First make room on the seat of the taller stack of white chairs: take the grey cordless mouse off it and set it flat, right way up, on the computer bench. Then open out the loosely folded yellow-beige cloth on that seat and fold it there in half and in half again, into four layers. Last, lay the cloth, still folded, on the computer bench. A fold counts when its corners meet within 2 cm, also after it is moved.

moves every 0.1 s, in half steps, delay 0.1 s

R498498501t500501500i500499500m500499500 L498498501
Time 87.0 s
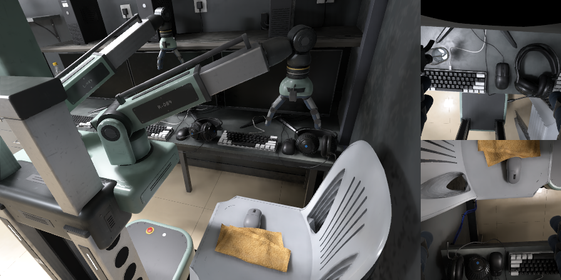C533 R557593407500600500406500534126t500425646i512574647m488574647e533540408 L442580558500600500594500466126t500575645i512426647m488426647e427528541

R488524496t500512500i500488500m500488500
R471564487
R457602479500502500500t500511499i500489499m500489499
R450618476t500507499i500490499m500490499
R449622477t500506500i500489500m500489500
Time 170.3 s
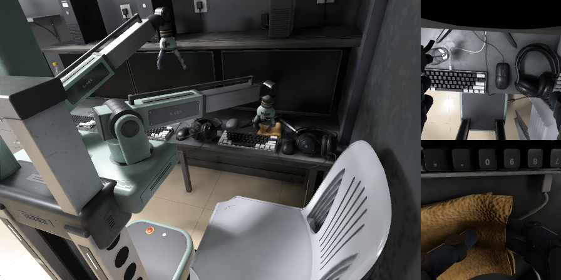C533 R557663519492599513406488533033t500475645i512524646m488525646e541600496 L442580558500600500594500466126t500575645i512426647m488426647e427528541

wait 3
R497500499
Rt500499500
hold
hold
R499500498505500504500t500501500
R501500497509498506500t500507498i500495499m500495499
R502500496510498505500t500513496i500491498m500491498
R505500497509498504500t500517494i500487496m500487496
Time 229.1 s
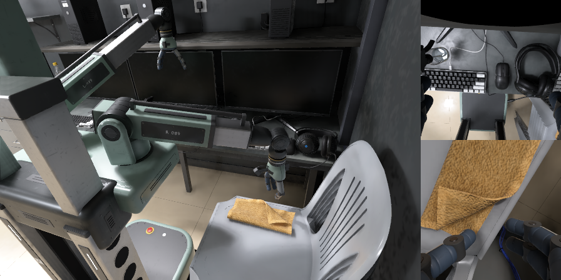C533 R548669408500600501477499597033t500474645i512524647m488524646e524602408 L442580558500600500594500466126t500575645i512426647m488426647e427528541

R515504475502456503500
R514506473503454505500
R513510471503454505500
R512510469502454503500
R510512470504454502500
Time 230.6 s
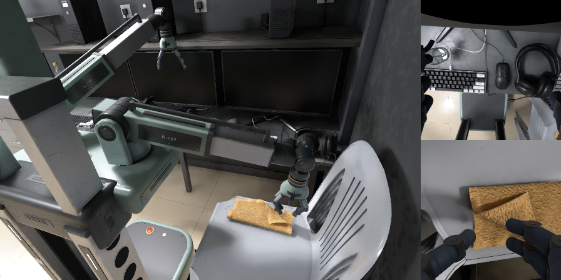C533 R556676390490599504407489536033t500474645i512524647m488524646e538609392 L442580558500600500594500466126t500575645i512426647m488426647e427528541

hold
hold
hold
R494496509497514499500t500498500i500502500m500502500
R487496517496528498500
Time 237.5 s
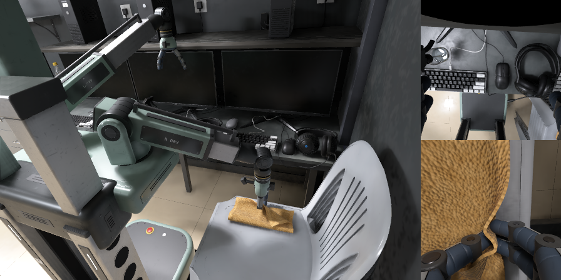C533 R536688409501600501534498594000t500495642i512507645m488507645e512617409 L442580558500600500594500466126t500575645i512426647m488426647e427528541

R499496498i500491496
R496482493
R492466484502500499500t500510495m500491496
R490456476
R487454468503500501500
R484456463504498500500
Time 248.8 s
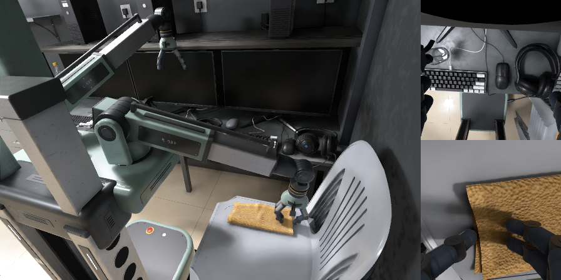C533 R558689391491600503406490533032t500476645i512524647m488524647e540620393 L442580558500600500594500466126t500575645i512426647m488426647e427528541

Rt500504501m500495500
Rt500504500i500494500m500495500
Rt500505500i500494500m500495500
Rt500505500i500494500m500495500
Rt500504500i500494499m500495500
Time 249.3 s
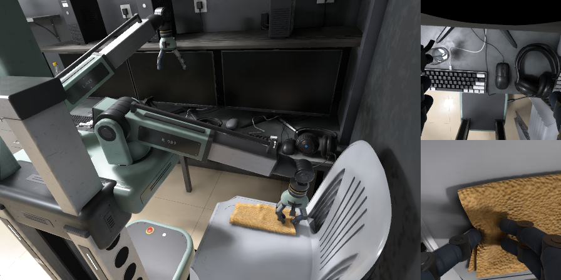C533 R558689391491600503406490533017t500482645i512516647m488517647e540620393 L442580558500600500594500466126t500575645i512426647m488426647e427528541

Rt500504500i500494500m500495500
Rt500504500i500494500m500495500
Rt500504500m500495500
Rt500504500i500495500m500495500
Rt500504500i500495500m500495500
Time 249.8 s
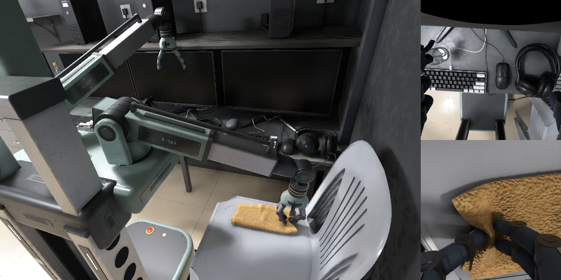C533 R558689391490599503406489533006t500487645i512509647m488510646e541620393 L442580558500600500594500466126t500575645i512426647m488426647e427528541

Rt500505500i500495500m500495500
Rt500505500i500494500m500495500
Rt500504500i500499500m500494500
Rt500503499i500497499m500498499
Rt500510496i500492497m500492497
Rt500516493i500487495m500488495
Rt500519490i500485493m500485493
hold
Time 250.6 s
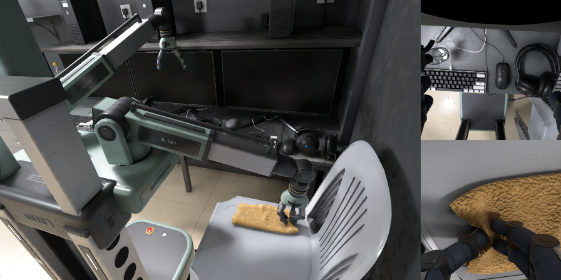C533 R558689391490599503406490533000t500489646i512506647m488508647e541620393 L442580558500600500594500466126t500575645i512426647m488426647e427528541

Rt500518491
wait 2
R486484504
R474462507
R458446512
R448440515
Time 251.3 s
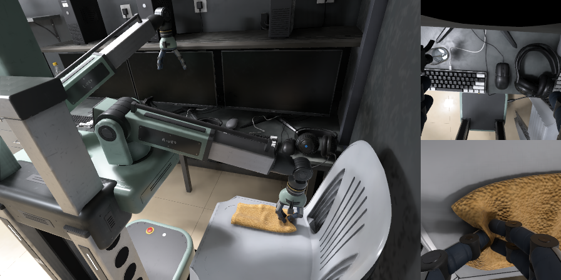C533 R556686392490599503406490533000t500491646i512506647m488506646e539618393 L442580558500600500594500466126t500575645i512426647m488426647e427528541

R439446519
R431456521
R425472522
R423486523
R426504521
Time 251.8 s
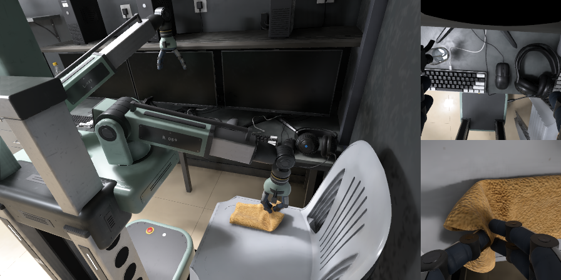C533 R542677396491599503406490533000t500491646i512506647m488506646e525609396 L442580558500600500594500466126t500575645i512426647m488426647e427528541

R433518520500498500500
R440530517501496502500
R451532516500494500500
R467524511
hold
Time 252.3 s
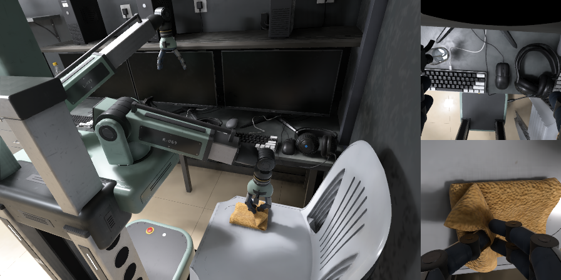C533 R528682400490599503405490530000t500491646i512506647m488506646e510612400 L442580558500600500594500466126t500575645i512426647m488426647e427528541

hold
hold
hold
R492486502
R484478505
R475480508
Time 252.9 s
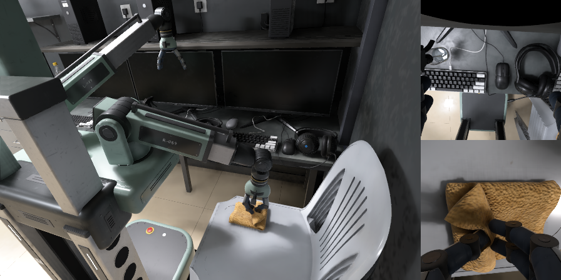C533 R526681400490599503405490530000t500491646i512506647m488506646e508611401 L442580558500600500594500466126t500575645i512426647m488426647e427528541

R473494509
R473508509
R476518507
R483514506
hold
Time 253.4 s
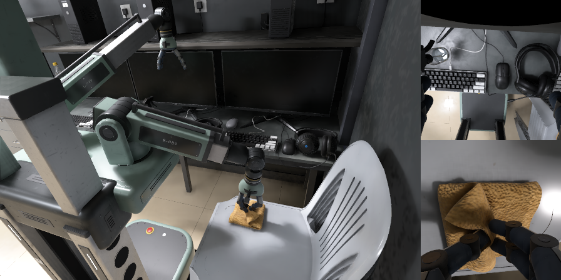C533 R521682401490599503405490530000t500491646i512506647m488506646e504612402 L442580558500600500594500466126t500575645i512426647m488426647e427528541

hold
hold
R494500501t500519490i500484493m500486493
R490500503t500522488i500482491m500483492
R490500503t500514492i500490494m500491495
Rt500499498i500505499m500505499
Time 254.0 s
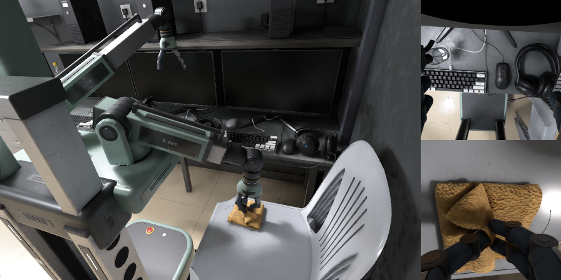C533 R520683402490599503405490530000t500491645i512505647m488505646e502612402 L442580558500600500594500466126t500575645i512426647m488426647e427528541

Rt500488500i500515500m500515500
R498498501t500486501i500516501m500516501
Rt500486501i500515501m500514501
Rt500494500i500507500m500506500
Ri500502500m500502500
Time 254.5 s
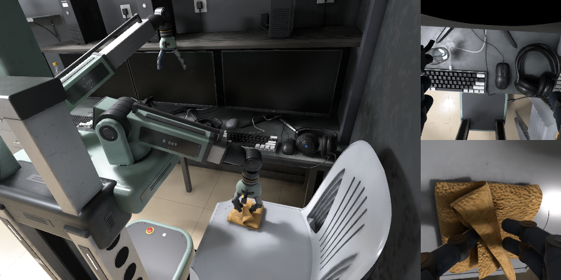C533 R519683402490599503405490530027t500477646i512521647m488521647e502612403 L442580558500600500594500466126t500575645i512426647m488426647e427528541

Rt500501500
hold
Rt500504499i500497499m500497499
Rt500507498i500494499m500494499
Rt500506498i500495499m500495499
Rt500503500m500497500
hold
Rt500499501
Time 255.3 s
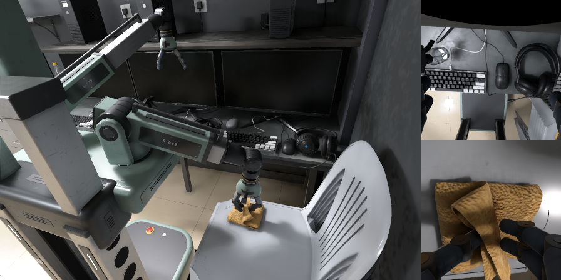C533 R519683402490599503405490530018t500483644i512517646m488517646e502612403 L442580558500600500594500466126t500575645i512426647m488426647e427528541

hold
R498498501i500500501
R489498505t500499501i500501501m500501501
R477496509
R468496513
R465494512501500502500
R465488512501500506500t500497500i500502500m500502500
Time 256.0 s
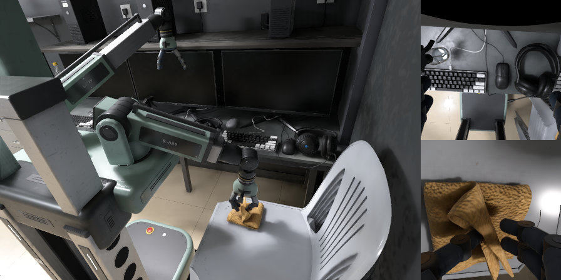C533 R516683403490599503405490530020t500481645i512518647m488518647e499612403 L442580558500600500594500466126t500575645i512426647m488426647e427528541

R467478511501500513500t500493500i500507500m500506500
R470464511501502518500t500490500i500509500m500509500
R474454511501502521500i500508500m500508500
R474448511501502521500
R476450510501502521500
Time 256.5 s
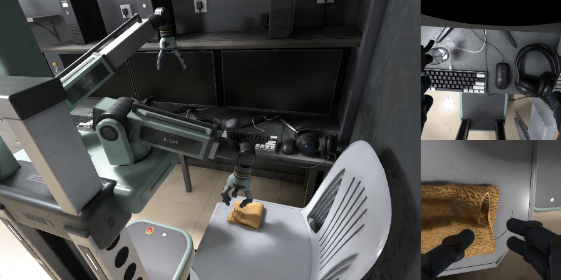C533 R508675406479598504407478531038t500472646i512527647m488527647e498607405 L442580558500600500594500466126t500575645i512426647m488426647e427528541

R481464507
hold
hold
R500498500501500502500
R500498500
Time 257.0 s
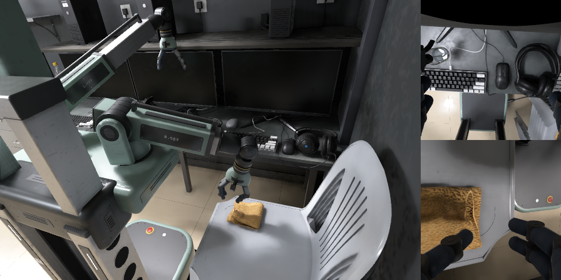C533 R506671407473596504409473531040t500471646i512528647m488528647e499604406 L442580558500600500594500466126t500575645i512426647m488426647e427528541

hold
R499500498
R501508478501506497500
R500520458499512494500
R500530446499514491500
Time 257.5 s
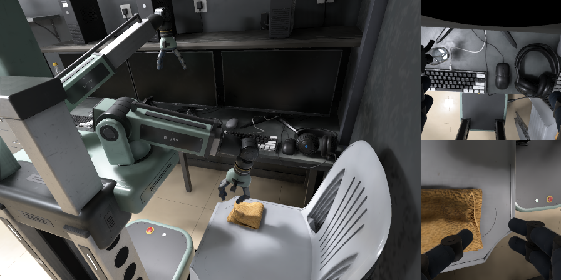C533 R506672405473596505410473533040t500471646i512528647m488528647e499605405 L442580558500600500594500466126t500575645i512426647m488426647e427528541

R500534453498512489500
R501536471498508489500
R500536488498504492500
R500530504499502494500
R502522511497500495500
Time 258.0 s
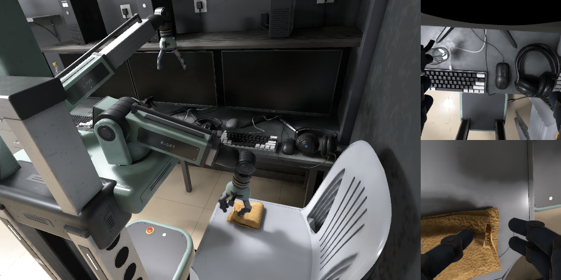C533 R506681398480598506410479539040t500471646i512528647m488528647e496611398 L442580558500600500594500466126t500575645i512426647m488426647e427528541

R502510511498500497500
hold
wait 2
R500498504
R502500508
R502500511
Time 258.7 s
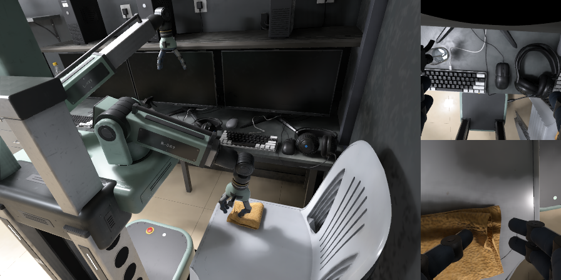C533 R507682399482598505410481540040t500471646i512528647m488528647e495612399 L442580558500600500594500466126t500575645i512426647m488426647e427528541

R501498509
R500486507
R500470504500500504500
R501460502501500506500
R501456502501500506500
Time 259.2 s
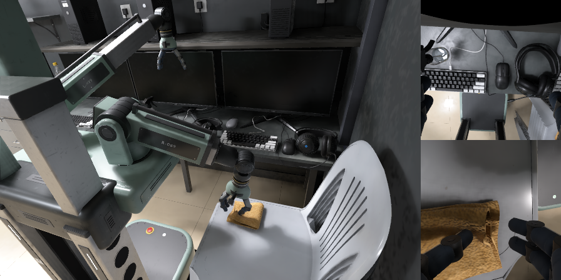C533 R507680401481598505410480540040t500471646i512528647m488528647e496611400 L442580558500600500594500466126t500575645i512426647m488426647e427528541

R500456500501500506500
R500458500501500506500
R500470500
hold
hold
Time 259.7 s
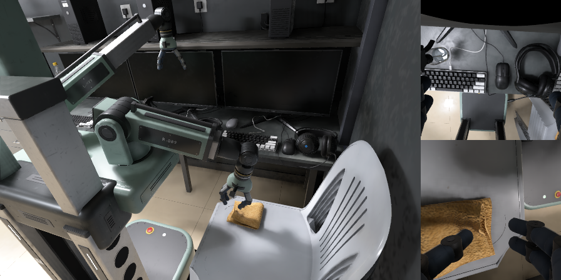C533 R507672401477597506411476539040t500471646i512528647m488528647e498605400 L442580558500600500594500466126t500575645i512426647m488426647e427528541

hold
R492516502
R485534507
R485546509
R490544511499500498500
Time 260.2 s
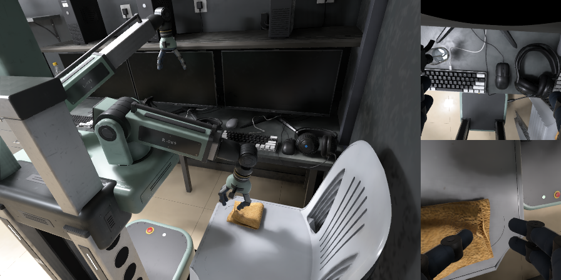C533 R506675401476597506411476539040t500471646i512528647m488528647e497606400 L442580558500600500594500466126t500575645i512426647m488426647e427528541

R496538512498500497500
R498532513499500494500
R501522518
R502514522500500496500
R505506527498500497500
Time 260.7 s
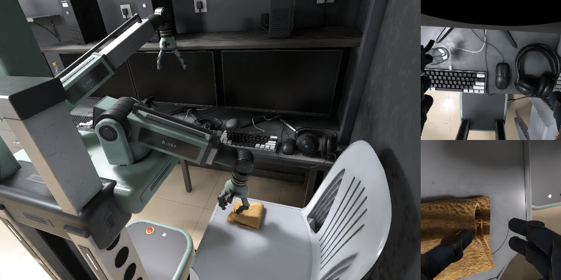C533 R505683404479598506411478539040t500471646i512528647m488528647e496613402 L442580558500600500594500466126t500575645i512426647m488426647e427528541

R505504527498500497500
R507502526500500496500
R507498526
R506486517500500500500
R505470509499500503500
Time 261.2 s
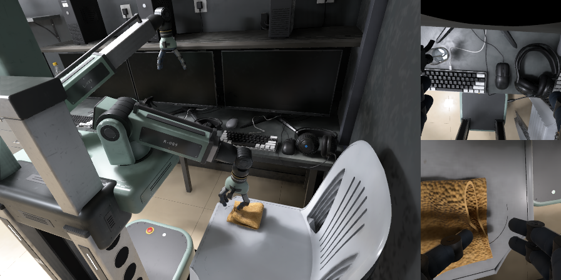C533 R507684410481598505410481540040t500471646i512528647m488528647e495613407 L442580558500600500594500466126t500575645i512426647m488426647e427528541

R511458498
R516454492500500500500
R522452486501500497500
R526454484500500496500
R519468489500500496500
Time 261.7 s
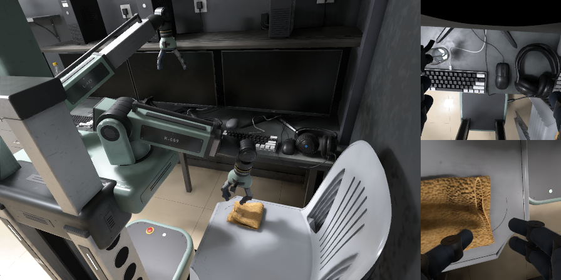C533 R511674408481598505410481540040t500471646i512528647m488528647e498606407 L442580558500600500594500466126t500575645i512426647m488426647e427528541

R510482494
hold
hold
hold
R523506488501498497500
R548512475501496495500
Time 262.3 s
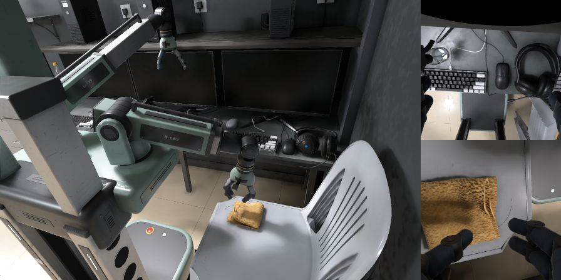C533 R512672408482598505410482540040t500471646i512528647m488528647e499604406 L442580558500600500594500466126t500575645i512426647m488426647e427528541

R568518466501494495500
R571520464501494495500
R564528466500494496500
R553540472499494494500
R532552483500496496500
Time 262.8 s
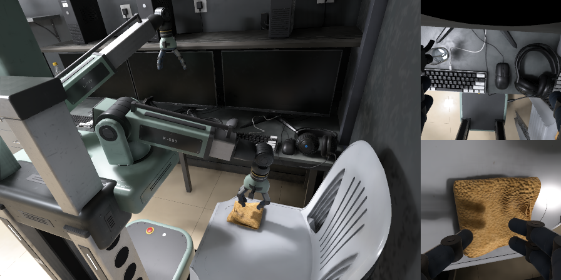C533 R527678400486599505408485535040t500471646i512528647m488528647e512610400 L442580558500600500594500466126t500575645i512426647m488426647e427528541

R515558493
R503552498
R500542500
R498524501
hold
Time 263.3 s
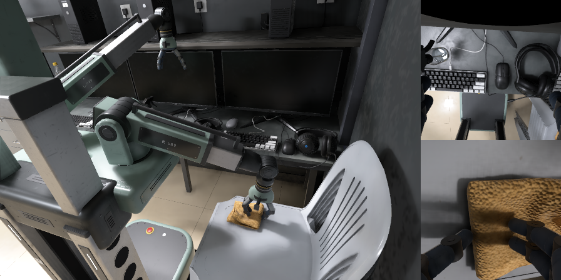C533 R529688399487599505407486535040t500471646i512528647m488528647e514618399 L442580558500600500594500466126t500575645i512426647m488426647e427528541

hold
Rt500499500
Rt500504500i500495500m500495500
hold
Rm500495500
Rt500504500i500495500m500495500
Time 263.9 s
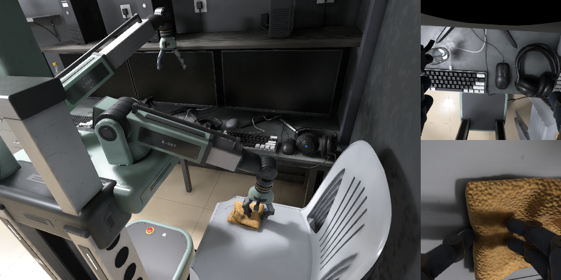C533 R529689399487599505407486535033t500474645i512525647m488525647e514618399 L442580558500600500594500466126t500575645i512426647m488426647e427528541

Rt500504500i500495500m500495500
Rt500504500m500495500
R500502500t500504500i500495500m500495500
Rt500504500i500495500m500495500
Rt500504500m500495500
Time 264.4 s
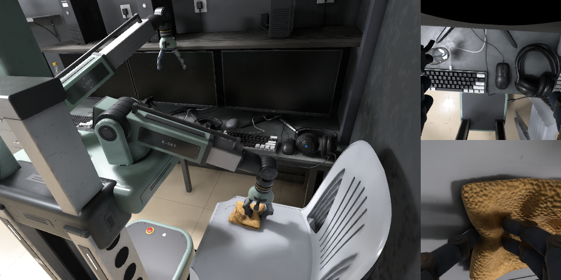C533 R529689399487599505407486534023t500480645i512520646m488520647e514619399 L442580558500600500594500466126t500575645i512426647m488426647e427528541

Rt500504500i500495500m500495500
Rt500504500m500495500
Rt500505500i500495500m500495500
Rt500505500i500495500m500499500
Rt500505500i500495500
Rt500506500i500495500m500501500
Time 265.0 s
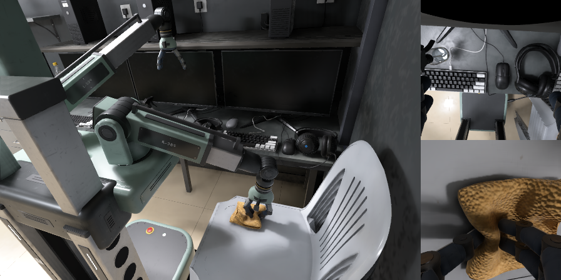C533 R529689399487599505407486534014t500485646i512516647m488516647e514618399 L442580558500600500594500466126t500575645i512426647m488426647e427528541

Rt500506500i500499500
Rt500503499i500498499m500499500
Rt500509496i500492497m500493498
Rt500514493i500487496m500488496
Rt500518491i500484494m500485495
Ri500486495
Rt500514493
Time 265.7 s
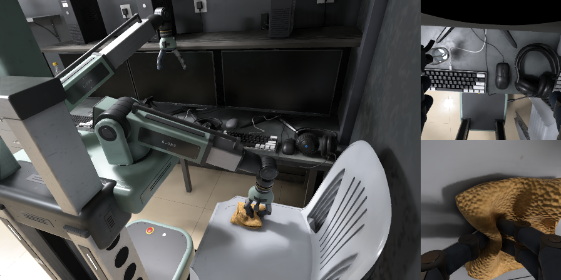C533 R529689399487599505407486535006t500490645i512513646m488514646e514619399 L442580558500600500594500466126t500575645i512426647m488426647e427528541

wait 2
R495480503
R490456506
R484436508
R482428509
R483428506
R484432505
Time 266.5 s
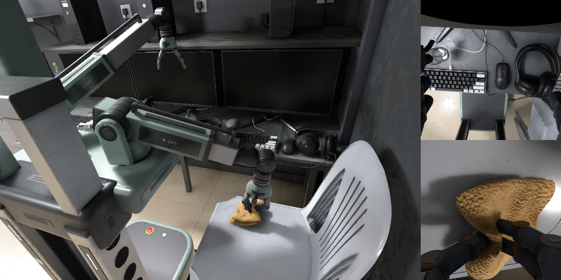C533 R527680400487599505407486534006t500490645i512513646m488513646e511611400 L442580558500600500594500466126t500575645i512426647m488426647e427528541

R489452505
hold
hold
hold
hold
hold
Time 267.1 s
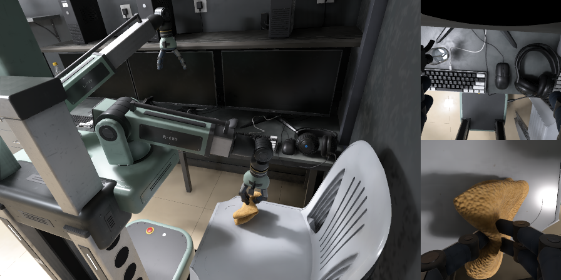C533 R525671401487599505407486535006t500490645i512513646m488513646e509604400 L442580558500600500594500466126t500575645i512426647m488426647e427528541

hold
R506464529
R514428557
R520400579
R520396584
R521396585
R522396587
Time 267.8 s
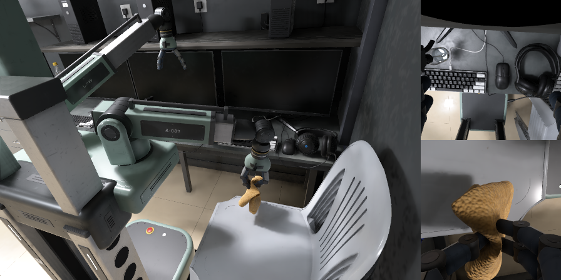C533 R528657412487599505407486535006t500490645i512513646m488513646e511593409 L442580558500600500594500466126t500575645i512426647m488426647e427528541

R523400591
R523406596
R525418602
R527428610
R529442618
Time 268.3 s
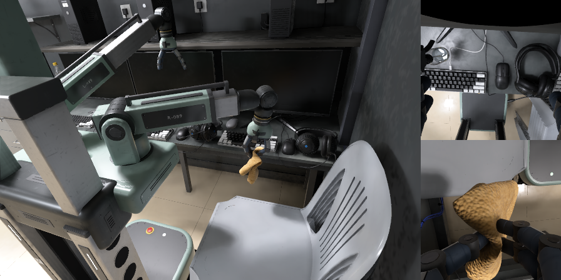C533 R533635434487599505407486535006t500490645i512513646m488513646e517574429 L442580558500600500594500466126t500575645i512426647m488426647e427528541

R532452621501500502500
R532466626
R533476627
R532488630501500502500
R532494630
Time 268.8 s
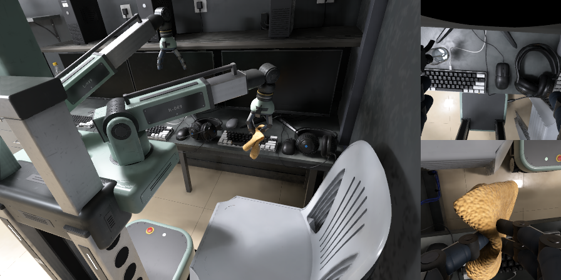C533 R539627458486599504407486534006t500490645i512513646m488513646e524569447 L442580558500600500594500466126t500575645i512426647m488426647e427528541

R532498630
R532498630503498501500
R532498630
R532498630
R533498632501500502500
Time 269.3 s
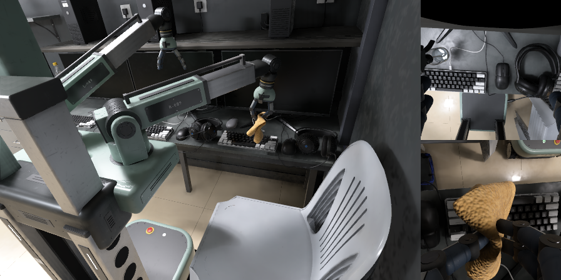C533 R547627489485599505407484534006t500490645i512513646m488513646e535568477 L442580558500600500594500466126t500575645i512426647m488426647e427528541

R532500630503500501500
R533506627507502496500
R529518618512502488500
R522540590511502487500
R515562556509502488500
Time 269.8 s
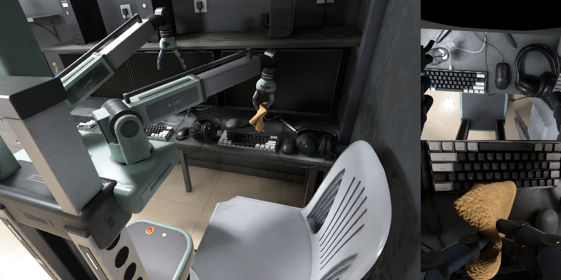C533 R553628515486599508407485534006t500490645i512513646m488513646e541569495 L442580558500600500594500466126t500575645i512426647m488426647e427528541

R514578522506502491500
R516580504505502492500
R523572491505502492500
R531564486505502490500
R538556482507502489500
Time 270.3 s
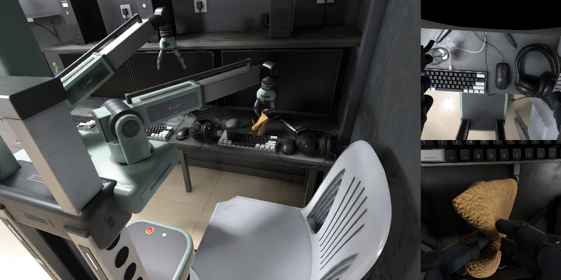C533 R558645521494599513407490534006t500490645i512513646m488513646e542585498 L442580558500600500594500466126t500575645i512426647m488426647e427528541

R539556483507502489500
R537550484507502489500
R534546486506502487500
R529542487504500488500
R526540489505500490500
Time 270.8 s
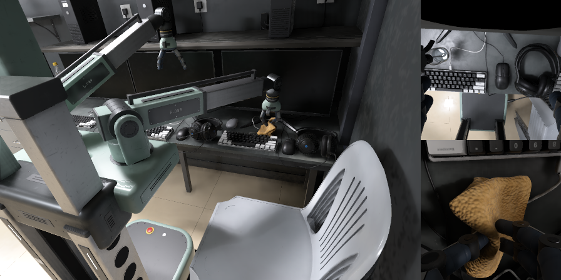C533 R566656519501598518407495535006t500490645i512512646m488513646e544593494 L442580558500600500594500466126t500575645i512426647m488426647e427528541

R523540488505502490500
R524534490505502490500
R516524492
Rt500515493
hold
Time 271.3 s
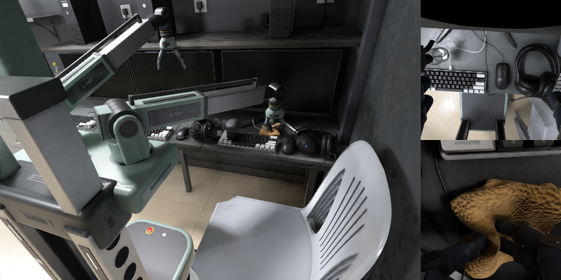C533 R572664516509597521407500536006t500490645i512512646m488513646e546601490 L442580558500600500594500466126t500575645i512426647m488426647e427528541

hold
hold
R494482501
R486458504
R481438507
R479428508
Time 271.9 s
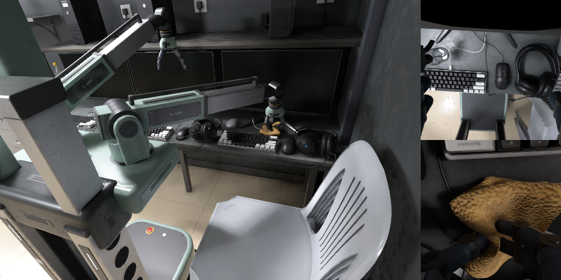C533 R570659517509597521407500536006t500490645i512512646m488513646e544596490 L442580558500600500594500466126t500575645i512426647m488426647e427528541

R477426509
R471430510
R463432513499500505500
R457438517497498511500
R450442521495496519500
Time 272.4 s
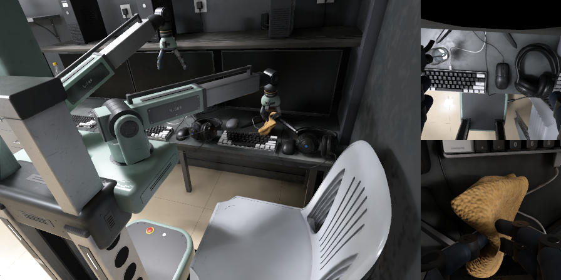C533 R565646519507598521407499536006t500490645i512512646m488513646e540586491 L442580558500600500594500466126t500575645i512426647m488426647e427528541

R442450524493496523500
R437454524493496527500
R434458526493496527500
R434460526493496527500
R437464527492496526500
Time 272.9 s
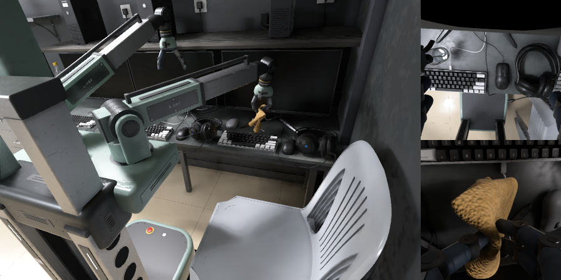C533 R552636524490598516407485533006t500490645i512513646m488513646e538577498 L442580558500600500594500466126t500575645i512426647m488426647e427528541

R455474518495496519500
R476486510497498511500
hold
hold
hold
